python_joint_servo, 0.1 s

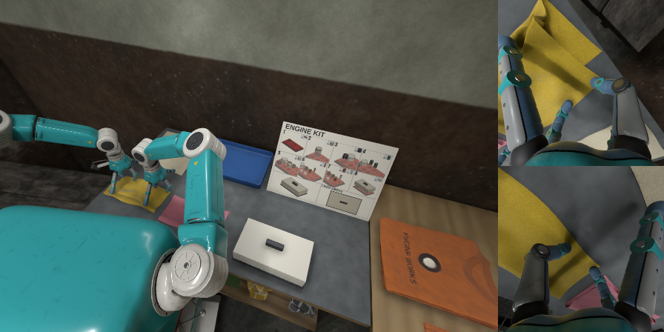R joints 106 16 -102 78 -71 64 1, 447 33 18, 0 0 -100, -25 -97 0, 42, tips 0 -28 123, 96 0 109, 0 28 123, -96 0 109. L joints 102 49 -110 96 -76 59 139, 489 199 15, 1 1 -100, 18 98 1, 41, tips 0 27 123, 96 0 109, 0 -28 123, -92 0 112. Torso joints 362. Base. Camera -98 -379 782, 69 5 -72, 11 -99 3
right.servo_j([1.851, 0.273, -1.786, 1.359, -1.237, 1.114, 0.023])
right.gripper.move(0.042)
right.move_thumb(0.000, -0.028, 0.123)
right.move_index(0.096, 0.000, 0.109)
right.move_middle(0.000, 0.028, 0.123)
right.move_ring(-0.096, 0.000, 0.109)
left.servo_j([1.779, 0.862, -1.925, 1.679, -1.327, 1.023, 2.432])
left.gripper.move(0.041)
left.move_thumb(0.000, 0.027, 0.123)
left.move_index(0.096, 0.000, 0.109)
left.move_middle(0.000, -0.028, 0.123)
left.move_ring(-0.092, 0.000, 0.112)
torso.move(0.362)
base.move(0.000, 0.000, 0.000)

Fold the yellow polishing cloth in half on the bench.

right.servo_j([1.849, 0.270, -1.788, 1.356, -1.239, 1.112, 0.023])
left.servo_j([1.777, 0.861, -1.926, 1.678, -1.329, 1.020, 2.433])
left.move_ring(-0.096, 0.000, 0.108)
